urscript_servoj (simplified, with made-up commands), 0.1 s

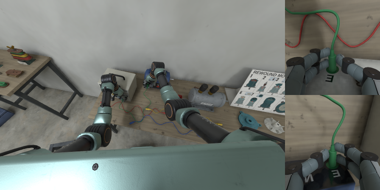R joints 41 -11 49 4 -84 -73, 633 -74 70, 8 23 -97, 17 96 24, 6, tips 0 -13 145, 12 10 146, -12 11 146. L joints 22 -8 78 5 -102 -110, 527 132 55, -4 -21 -98, 41 89 -21, 6, tips 0 13 144, 12 -10 146, -12 -11 146. Torso joints 754. Base. Camera 124 -3 742, 54 -3 -84, -5 -100 0
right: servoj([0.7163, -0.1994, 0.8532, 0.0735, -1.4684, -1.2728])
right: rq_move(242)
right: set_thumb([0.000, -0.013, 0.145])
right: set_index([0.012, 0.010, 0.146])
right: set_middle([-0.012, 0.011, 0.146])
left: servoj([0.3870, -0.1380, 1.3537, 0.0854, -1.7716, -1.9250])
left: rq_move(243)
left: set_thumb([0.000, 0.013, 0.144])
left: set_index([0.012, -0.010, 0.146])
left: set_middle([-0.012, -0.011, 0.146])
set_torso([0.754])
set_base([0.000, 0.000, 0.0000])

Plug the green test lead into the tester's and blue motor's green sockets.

right: servoj([0.7118, -0.1995, 0.8636, 0.0721, -1.4753, -1.2736])
right: rq_move(255)
right: set_thumb([0.000, 0.005, 0.135])
right: set_index([0.012, -0.005, 0.139])
right: set_middle([-0.012, -0.003, 0.140])
left: servoj([0.3918, -0.1410, 1.3465, 0.0790, -1.7757, -1.9241])
left: rq_move(255)
left: set_thumb([0.000, -0.004, 0.136])
left: set_index([0.012, 0.004, 0.140])
left: set_middle([-0.012, 0.003, 0.140])
set_base([0.000, 0.000, 0.0003])
